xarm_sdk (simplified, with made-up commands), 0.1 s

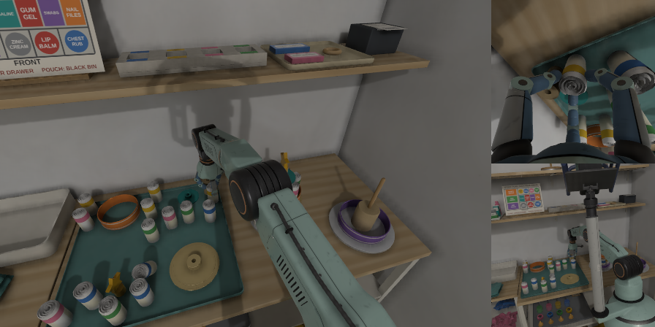R 708 63 86, 11 -1 -99, -50 86 -6, 40, tips 0 -29 147, 25 14 146, -23 13 147. Base. Camera 52 178 729, 72 -29 -63, -37 -93 0
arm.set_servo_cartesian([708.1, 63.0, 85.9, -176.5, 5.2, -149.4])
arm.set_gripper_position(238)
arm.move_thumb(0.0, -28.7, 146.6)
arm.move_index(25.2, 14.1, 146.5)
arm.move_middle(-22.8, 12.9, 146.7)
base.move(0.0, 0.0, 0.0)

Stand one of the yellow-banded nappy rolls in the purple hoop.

arm.set_servo_cartesian([708.1, 63.0, 87.9, -176.4, 5.2, -149.4])
arm.set_gripper_position(145)
arm.move_thumb(0.0, -19.7, 143.6)
arm.move_index(13.2, 8.1, 142.5)
arm.move_middle(-12.7, 7.9, 142.7)
